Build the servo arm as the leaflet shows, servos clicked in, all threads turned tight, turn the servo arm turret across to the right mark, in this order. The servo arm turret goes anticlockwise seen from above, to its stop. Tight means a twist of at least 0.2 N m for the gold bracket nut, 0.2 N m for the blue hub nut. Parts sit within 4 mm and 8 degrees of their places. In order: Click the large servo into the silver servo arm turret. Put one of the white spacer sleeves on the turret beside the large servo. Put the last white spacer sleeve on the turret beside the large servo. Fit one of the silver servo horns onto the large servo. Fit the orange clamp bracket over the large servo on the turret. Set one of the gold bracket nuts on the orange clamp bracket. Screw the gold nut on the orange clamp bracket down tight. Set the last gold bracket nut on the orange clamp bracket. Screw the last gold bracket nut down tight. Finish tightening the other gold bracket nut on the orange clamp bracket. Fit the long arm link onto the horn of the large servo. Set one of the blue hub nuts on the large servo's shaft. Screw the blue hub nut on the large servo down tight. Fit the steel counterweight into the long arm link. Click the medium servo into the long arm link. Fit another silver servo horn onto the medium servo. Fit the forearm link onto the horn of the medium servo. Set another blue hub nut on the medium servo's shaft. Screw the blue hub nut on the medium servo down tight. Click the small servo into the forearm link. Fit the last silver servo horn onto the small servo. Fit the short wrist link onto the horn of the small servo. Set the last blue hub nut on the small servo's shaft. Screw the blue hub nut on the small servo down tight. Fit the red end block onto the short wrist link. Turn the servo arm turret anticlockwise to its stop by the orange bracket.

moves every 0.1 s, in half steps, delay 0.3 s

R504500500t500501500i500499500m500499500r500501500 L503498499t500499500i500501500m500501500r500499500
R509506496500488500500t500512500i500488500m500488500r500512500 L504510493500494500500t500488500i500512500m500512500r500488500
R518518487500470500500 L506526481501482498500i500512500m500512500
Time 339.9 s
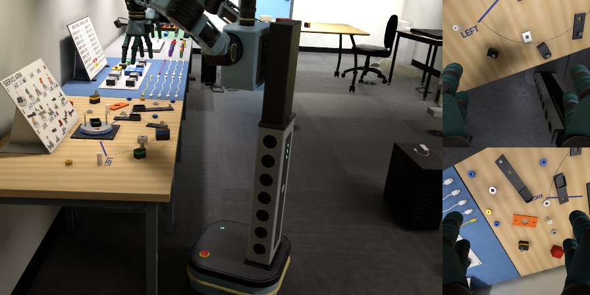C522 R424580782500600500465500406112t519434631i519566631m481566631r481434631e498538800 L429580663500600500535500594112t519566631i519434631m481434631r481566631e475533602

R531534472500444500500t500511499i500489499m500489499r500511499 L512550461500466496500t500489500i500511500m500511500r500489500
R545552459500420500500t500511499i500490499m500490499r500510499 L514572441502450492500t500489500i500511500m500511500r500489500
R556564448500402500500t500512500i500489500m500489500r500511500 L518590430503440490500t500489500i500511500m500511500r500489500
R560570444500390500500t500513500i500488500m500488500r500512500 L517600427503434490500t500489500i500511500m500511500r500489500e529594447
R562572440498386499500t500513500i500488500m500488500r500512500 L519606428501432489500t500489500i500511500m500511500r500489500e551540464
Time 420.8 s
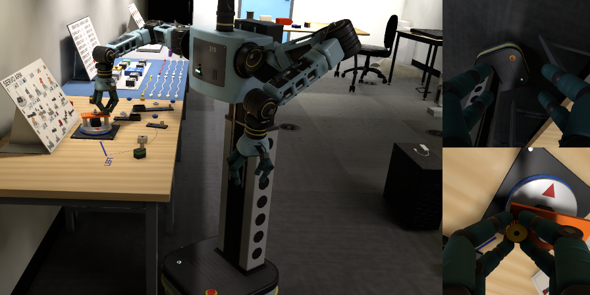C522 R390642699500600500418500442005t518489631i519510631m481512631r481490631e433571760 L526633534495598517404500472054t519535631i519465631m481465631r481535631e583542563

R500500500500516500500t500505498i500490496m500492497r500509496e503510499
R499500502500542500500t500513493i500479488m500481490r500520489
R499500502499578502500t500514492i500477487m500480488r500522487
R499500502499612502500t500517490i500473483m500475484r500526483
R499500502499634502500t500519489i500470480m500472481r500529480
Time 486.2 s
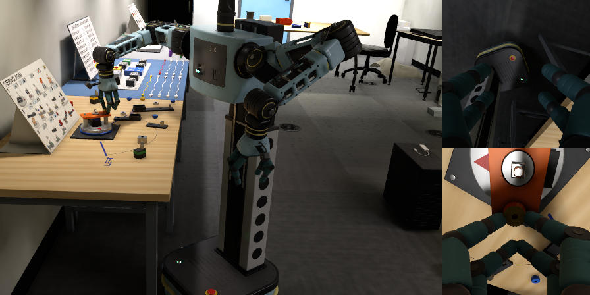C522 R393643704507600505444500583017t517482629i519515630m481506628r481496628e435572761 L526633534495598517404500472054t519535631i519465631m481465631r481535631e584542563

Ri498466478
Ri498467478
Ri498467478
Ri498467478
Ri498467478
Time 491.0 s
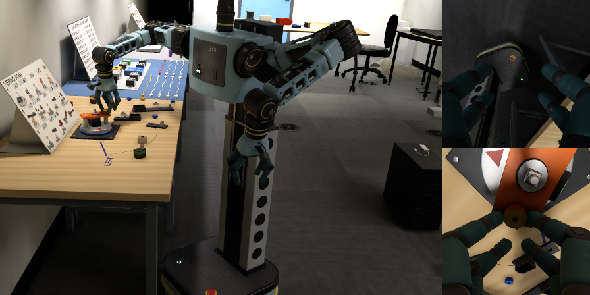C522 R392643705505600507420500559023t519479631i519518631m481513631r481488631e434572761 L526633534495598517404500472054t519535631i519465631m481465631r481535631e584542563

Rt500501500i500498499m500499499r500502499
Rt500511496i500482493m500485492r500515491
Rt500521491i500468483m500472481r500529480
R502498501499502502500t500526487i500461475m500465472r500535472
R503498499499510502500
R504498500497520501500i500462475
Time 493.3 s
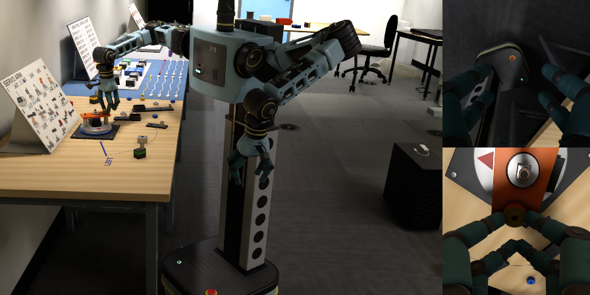C522 R393643704506600505436500577017t518482630i519515630m481505629r481496630e434572761 L526633534495598517404500472054t519535631i519465631m481465631r481535631e584542563

hold
hold
hold
Rt501508500i500483495
Rt501515499i500485494
hold
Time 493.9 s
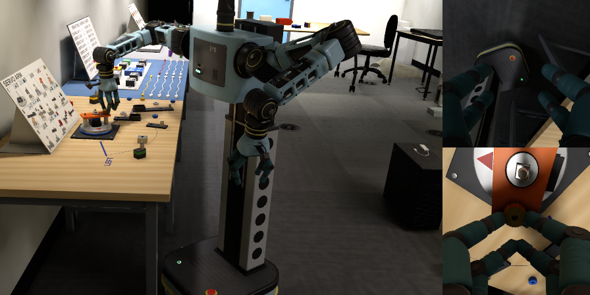C522 R393643704507600505437500578017t518482630i519515630m481505629r481496630e434572761 L526633534495598517404500472054t519535631i519465631m481465631r481535631e584542563

hold
Rt501515497
hold
Rt501514498
hold
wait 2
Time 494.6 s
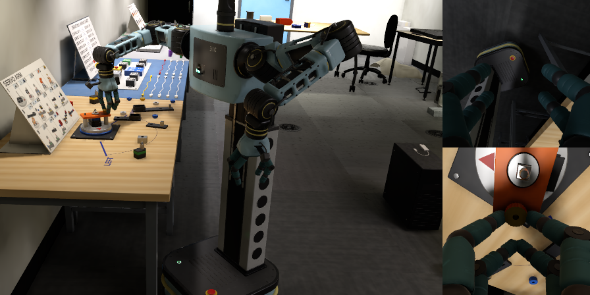C522 R393643704507600504437501578019t518483634i519517631m481505629r481496630e435572761 L526633534495598517404500472054t519535631i519465631m481465631r481535631e584542563

hold
Rt500522491i500484494m500489495r500511495
R495504502502502501500t500532483i500470484m500476484r500524484
R495504502502508501500t500539476i500459473m500466473r500534473
R496502500502514501500t501536478i500457472
R496502500502518501500t502535479i500457471
R496502500502520501500t502534480i500458473
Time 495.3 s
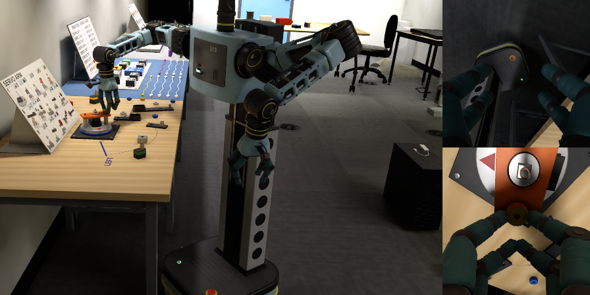C522 R393642704507600504438501578017t518485634i519518632m481506630r481495630e435572761 L526633534495598517404500472054t519535631i519465631m481465631r481535631e584542563

R496500500500516500500
hold
hold
hold
R495502502501506503500
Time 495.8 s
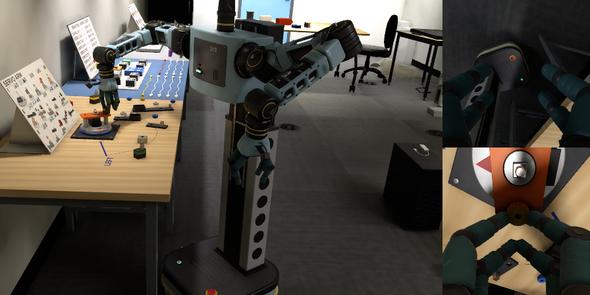C522 R394643703507600504445500583016t517486633i519519632m481505629r481496630e434572761 L526633534495598517404500472054t519535631i519465631m481465631r481535631e584542563

R493502501501510503500i499458472
R493502501499512502500
R493500501500514500500
hold
Ri499458472
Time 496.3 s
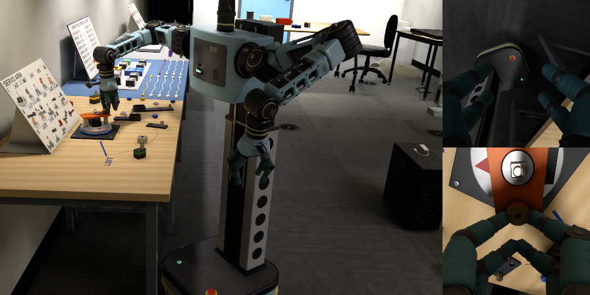C522 R394643703507600504449500586016t517486633i519519632m481505629r481496630e434572761 L526633534495598517404500472054t519535631i519465631m481465631r481535631e584542563

Ri499458472
Ri498458472
Ri498458472
Ri498458472
R493502501499504502500i498458471
R493502501499508502500i498458471
R493502501499512502500t503534481i498457471
R493500501499514502500i498458471e503508499
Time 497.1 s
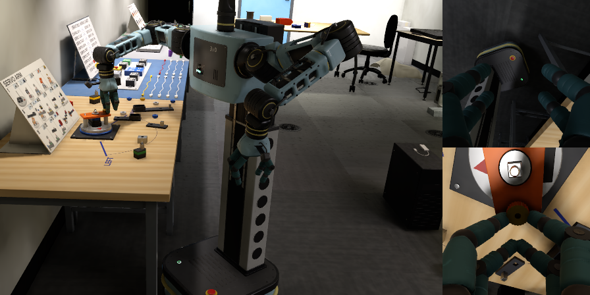C522 R394643703508600504453501588016t516486633i519518632m481505629r481496630e434572761 L526633534495598517404500472054t519535631i519465631m481465631r481535631e584542563

R493500501501512503500i498457470
Rt502531482i497458471
R489500496i497457470
Ri497458470
Ri497458471
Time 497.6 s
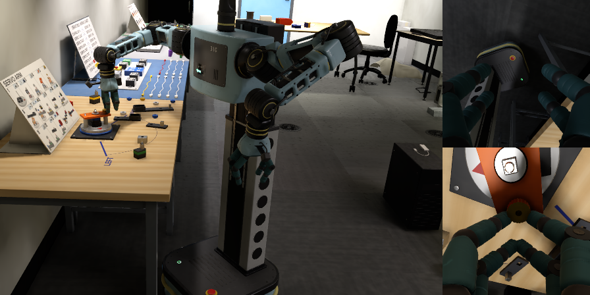C522 R395643703508600503458501591013t517488633i519518631m481505629r481496630e435572761 L526633534495598517404500472054t519535631i519465631m481465631r481535631e584542563

Ri497458472
R489500496499502502500i497458471
R489500494499506502500i497458471
R491500491499512502500i497458471
R493500487499518502500i497458471
R495500484499524502500i497458471
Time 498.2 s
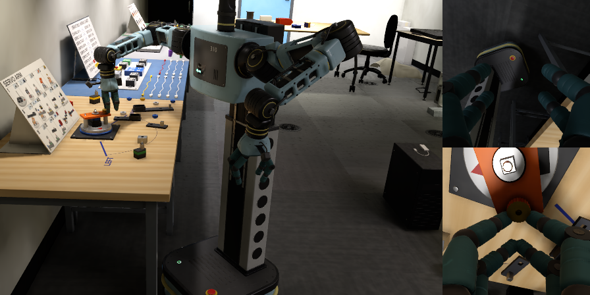C522 R395643703508600503460500592013t517489633i519518631m481505629r481496630e435573761 L526633534495598517404500472054t519535631i519465631m481465631r481535631e584542563

R497500480499526502500t502529484i497458471
R498498478499528502500i497458471
R497498480499524502500i497458471
R490498481499520502500t501526483i500462475
R483498481499512502500t501517488i500468478m500465473r500535473
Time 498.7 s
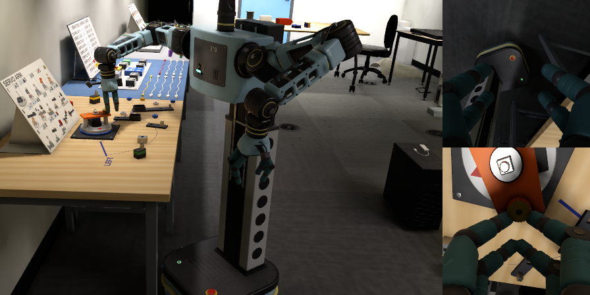C522 R396643702508600502472500596012t517490632i519518631m481505629r481496630e435573761 L526633534495598516404500472054t519535631i519465631m481465631r481535631e584542563

hold
Rt502515489i500465476
Rr500535472
hold
Ri500464475
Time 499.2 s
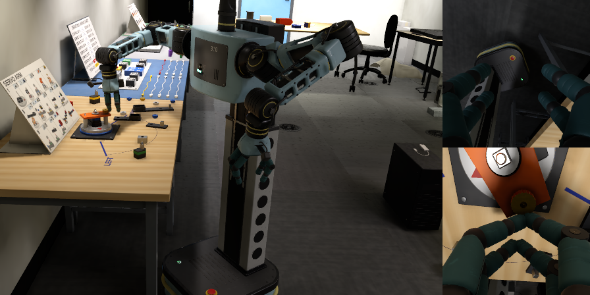C522 R398643700509600502486500599000t517505626i519512630m481505630r481496630e434572761 L526633534495598517404500472054t519535631i519465631m481465631r481535631e583542562

R489500496499498502500t501509493i500467478m500469477r500531476
R501500503499500502500t501494501i500483491m500487491r500513491
R507500508t501480505i500504499m500511500r500488500
R508500511t501469506i500513501m500520501r500479501
R508500511i500516501m500519502
Rt500486502i500513501
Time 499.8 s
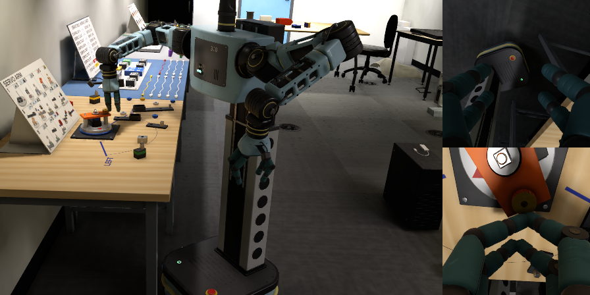C522 R398642700508600501487500599000t518505625i519512630m481506630r481496630e435572761 L526633534495598517404500472054t519535631i519465631m481465631r481535631e583542562

Ri500505501
hold
R493500501i500499500
R477500501500498500500
R467500502500488500500
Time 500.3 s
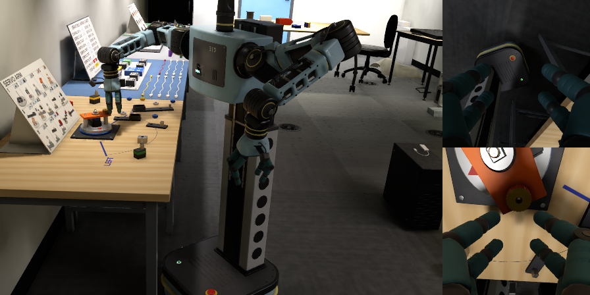C522 R399643702508600501487500599035t519475631i519526631m481524631r481476631e438572762 L526633534495598517404500471054t519535631i519465631m481465631r481535631e584542563

R469500503500470500500
R477500508499448502500
R487500511499426502500e497506496
R492500514499412502500
R493498512500404500500
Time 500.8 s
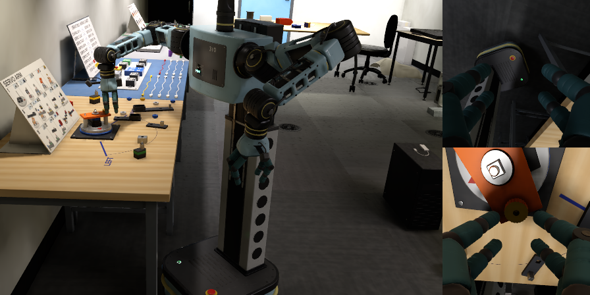C522 R395643702508600502481500598035t519475631i519526631m481526631r481475631e435572761 L526633534495598517404500472054t519535631i519465631m481465631r481535631e584542563

R493498512502410501500
R493500510502420501500
R494500506500442500500
R496500503500466500500
hold
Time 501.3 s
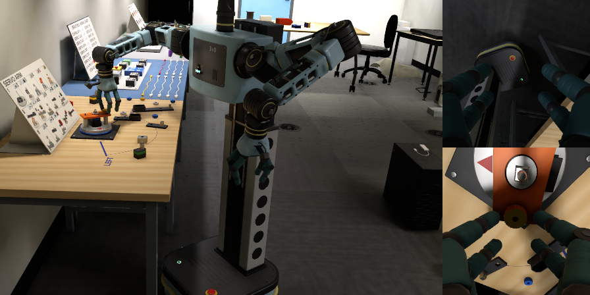C522 R392643705506600505430500571035t519475631i519526631m481526631r481475631e435572761 L526633534495598517404500472054t519535631i519465631m481465631r481535631e584542563

hold
hold
hold
Rt500505500i500495500m500496500r500504500
R504498502
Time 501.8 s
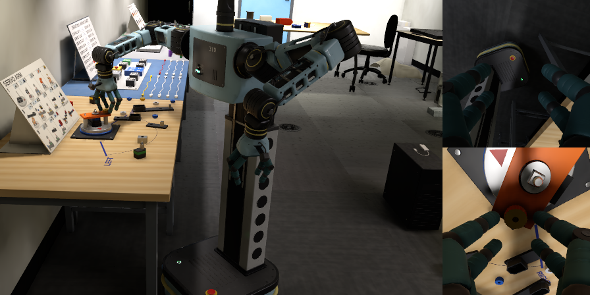C522 R391643705504600507414500551035t519475631i519526631m481526631r481475631e434572761 L526633534495598517404500472054t519535631i519465631m481465631r481535631e584542563

Rt500505500i500495500m500496500r500504500
Rt500505500i500495500m500496500r500504500
Rt500505500i500495500m500496500r500504500
Rt500501500i500495500m500496500r500504500
Rt500499500i500501500m500496500r500504500
Ri500501500m500496501r500504501
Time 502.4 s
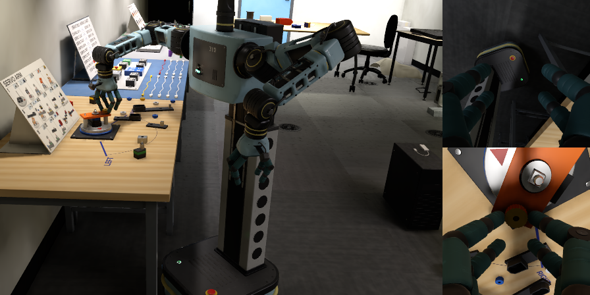C522 R391643705504600507414500551023t519481631i519520631m481521631r481480631e435572761 L526633534495598517404500472054t519535631i519465631m481465631r481535631e584542563

Rm500496501r500504501
Rm500495500r500504500
Rm500494500r500506500
Rm500494500r500506500
Rm500494500r500505500
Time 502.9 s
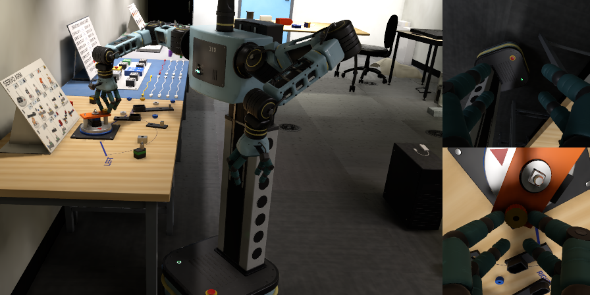C522 R391643705504600507414500551024t519480631i519520631m481515632r481485631e435572761 L526633534495598517404500472054t519535631i519465631m481465631r481535631e584542563

Rm500494500r500506500
Rt500506498i500492498m500493497r500507497
Rt500517493i500475489m500479487r500522487
Rt500526487i500463479m500467475r500533475
Rt500528486i500461475m500465472r500535472
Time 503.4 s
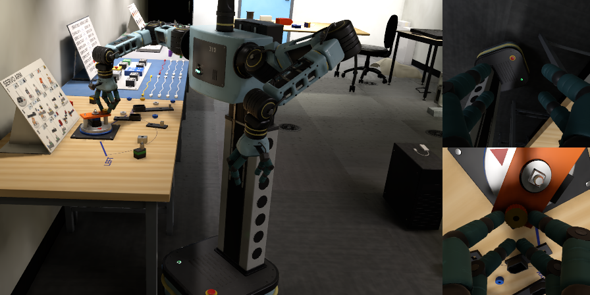C522 R391643705504600507414500551023t519481631i519520631m481507632r481493631e435572761 L526633534495598517404500472054t519535631i519465631m481465631r481535631e584542563

R502500501t500527486
R503500499500504500500i500461475
R504500497500510500500
R507500495500516500500
R508500493500520500500
R509500491500522500500
R507500490498522499500
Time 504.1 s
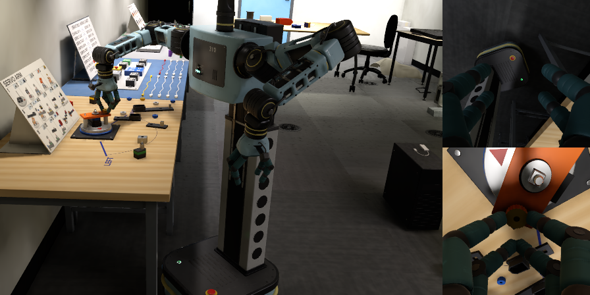C522 R392643705504600507415500553017t518484630i519517631m481505630r481495630e434572761 L526633534495598517404500472054t519535631i519465631m481465631r481535631e584542563

R507500490498520499500
R507500492500516500500
R507500492
R508500493500504500500
R508500493
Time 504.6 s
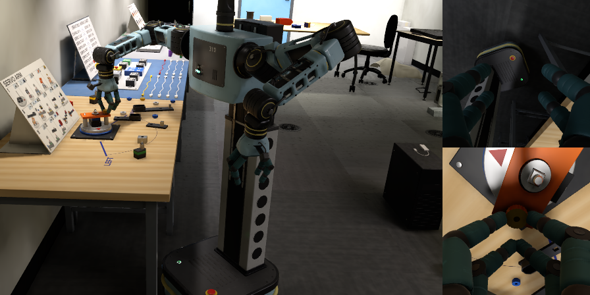C522 R393643703505600506424500565017t518484630i519517631m481505630r481495630e434572761 L526633534495598517404500472054t519535631i519465631m481465631r481535631e584542563

R508500493
Rt500524487
hold
hold
R507500495500508500500
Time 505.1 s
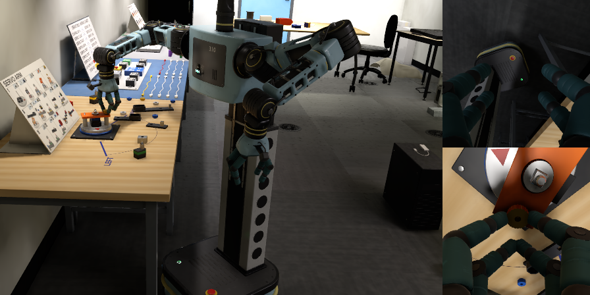C522 R394643702505600506426500568017t519485629i519519631m481505630r481495630e433572760 L525633534495598517404500472054t519535631i519465631m481465631r481535631e584542563

R508500493498516499500
R507500492498522499500t500523489i500459474
R507500490498524499500
hold
R508500493500510500500
R507500495
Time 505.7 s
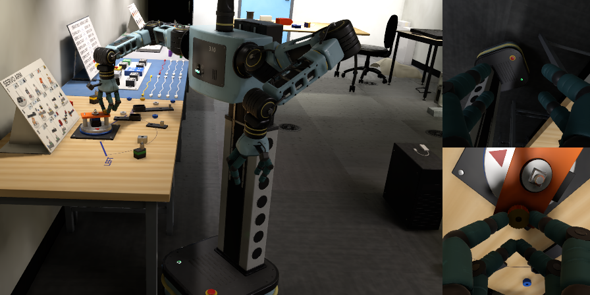C522 R394643702505600506430499572017t518486629i519519631m481505630r481495630e433572760 L525633534495599517404500472054t519535631i519465631m481465631r481535631e584542563

hold
R506500497499500497500
hold
hold
hold
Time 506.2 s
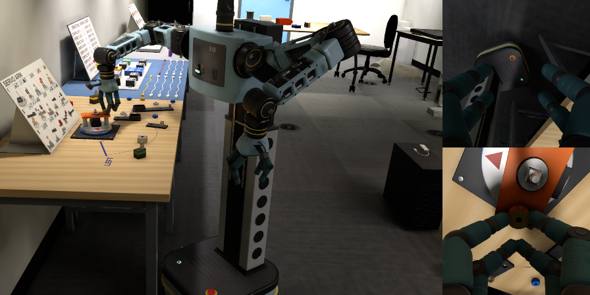C522 R394643701505600505437499578017t518486629i519520631m481505630r481495630e433572760 L525633534495599517404500472054t519535631i519465631m481465631r481535631e584542563

R506500494498508499500
R507500492498514499500t501522489i499458473
R507500492500514500500
hold
hold
hold
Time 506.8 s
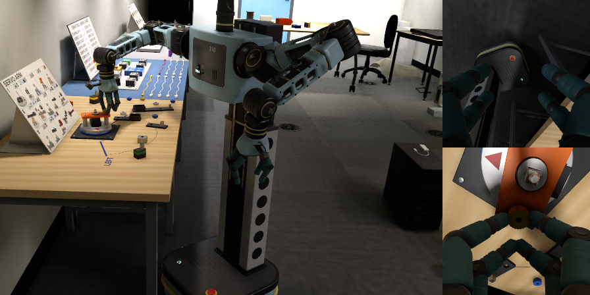C522 R394643701506600505439500579017t517486629i519520631m481505630r481495630e433572760 L525633534495599517404500472054t519535631i519465631m481465631r481535631e584542563

R506500497
Ri499458473
R507500495499506497500i499458472
R506500494499512497500i499458472
R506500494499516497500i498458472
Ri498458472
Ri498458472
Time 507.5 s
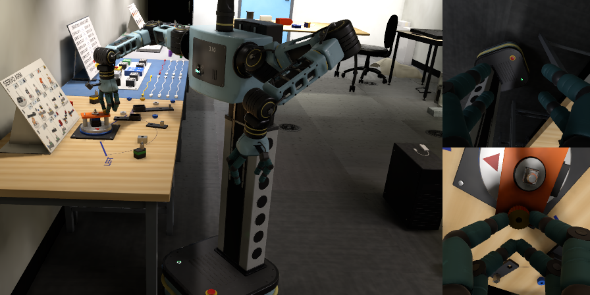C522 R394643701505600505443499582018t517486629i519520631m481505630r481495630e433572760 L525633534495599517404500472054t519535631i519465631m481465631r481535631e584542563

R510500499t501520490i498458472
Ri498458472
Ri498458472
Ri498458472
R513500498500508500500i498458472e504508500
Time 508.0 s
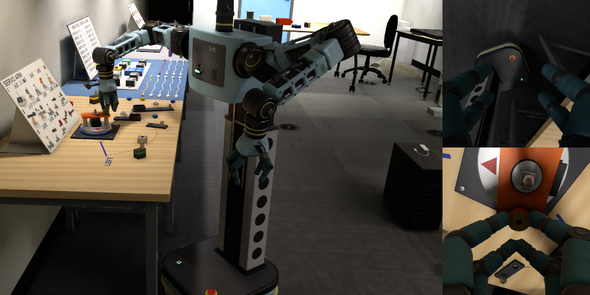C522 R394643700506600504449500586017t518487629i519520631m481505630r481495630e433572760 L525633534495598517404500472054t519535631i519465631m481465631r481535631e584542563

R516500495498516499500i498458472
R517500493498524499500i498458472
R520500493499526497500i498458472
Ri498458472
Rt499523487i500458474
hold
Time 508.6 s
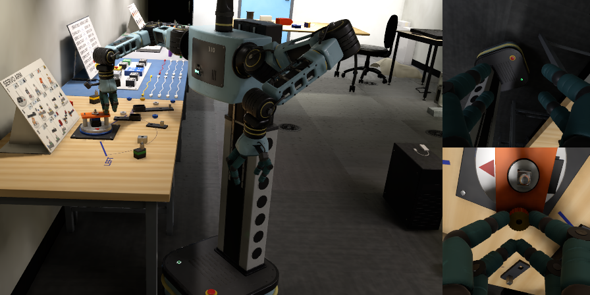C522 R394643700506600503457500590017t519487629i519520631m481505630r481495630e433573760 L525633534495599517404500472054t519535631i519465631m481465631r481535631e584542563

hold
Rt499521489
hold
hold
R511498492
R511498488
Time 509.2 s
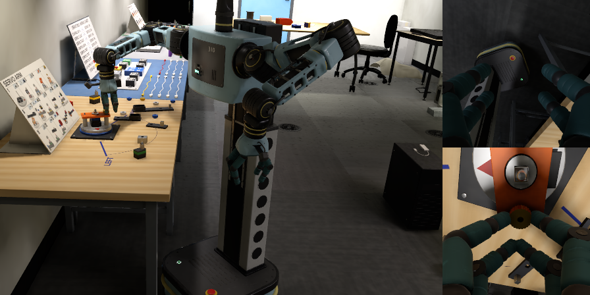C522 R395643700507600503463500593017t519488629i519521631m481505630r481495630e433573760 L525633534495599517404500472054t519535631i519465631m481465631r481535631e584542563

R512500486
R510500485
hold
R511498488498498499500t500518490i500455472
hold
Rt500519490i500454473
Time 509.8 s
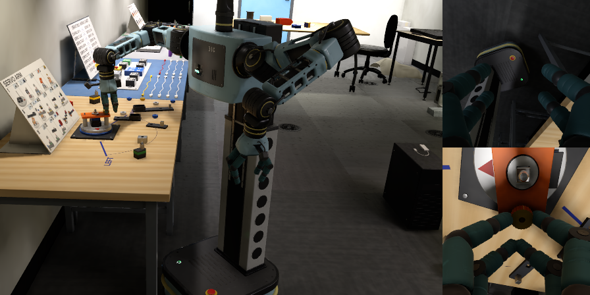C522 R395643699507600503463499593017t518489628i519523632m481505630r481495630e432572760 L525633534495599516404500472054t519535631i519465631m481465631r481535631e584542563

hold
R509500491
R507500495
R507500499
R505500503
R504500505
hold
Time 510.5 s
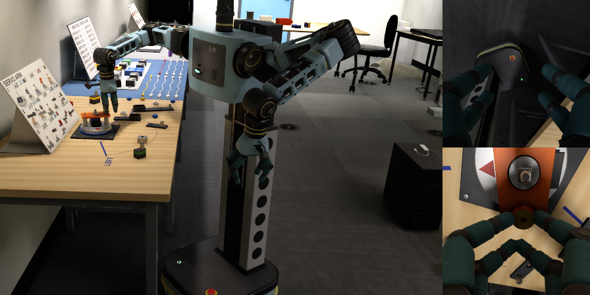C522 R395643699507600504464499593017t519491628i519524632m481505630r481495630e432572759 L525633534495599517404500472054t519535631i519465631m481465631r481535631e584542563

hold
Rt500520488
hold
hold
R505500498498510499500i500456474
R505500496498522499500
